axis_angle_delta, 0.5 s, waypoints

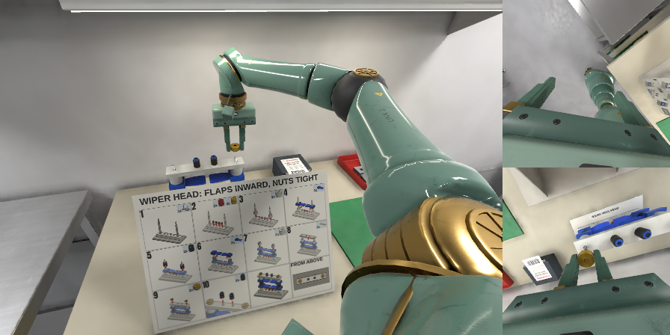R 513 -459 243, 0 1 -100, 63 78 1, 28. L 425 304 401, 0 0 -100, 0 -100 0, 110. Base. Head -49 35. Camera 105 -66 569, 54 -61 -58, -75 -66 0

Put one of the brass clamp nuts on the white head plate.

right position: -0.3 0.1 -2.9; rotation: 0.15 -0.03 0.99 0.4; gripper: 0.0
left position: 0.0 0.0 0.0
base: 0.0 0.0 0.0
head: 0.1 0.1
